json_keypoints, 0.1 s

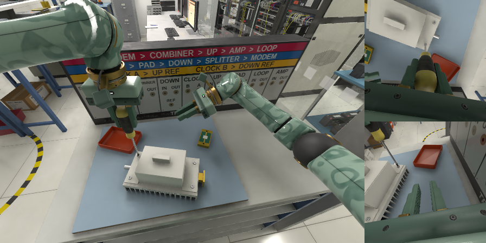R 568 -53 128, -8 88 -46, 100 10 0, 20. L 454 101 220, 0 0 -100, 12 99 0, 29. Base. Head -7 44. Camera 161 -10 491, 71 -9 -70, -12 -99 0
{"right": {"points": [578.3, -159.0, 183.9, 548.5, -55.0, 128.3, 588.0, -51.2, 128.4]}, "left": {"points": [454.0, 101.2, 339.8, 457.3, 125.2, 219.8, 451.5, 76.8, 219.8]}, "base": [0.0, 0.0, 0.000], "head": [-0.124, 0.770]}

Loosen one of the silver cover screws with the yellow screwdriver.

{"right": {"points": [578.8, -159.2, 183.8, 548.9, -55.2, 128.2, 588.4, -51.4, 128.3]}, "left": {"points": [455.0, 102.1, 338.3, 450.8, 111.4, 218.3, 457.9, 92.7, 218.3]}, "base": [0.1, -0.1, 0.000]}
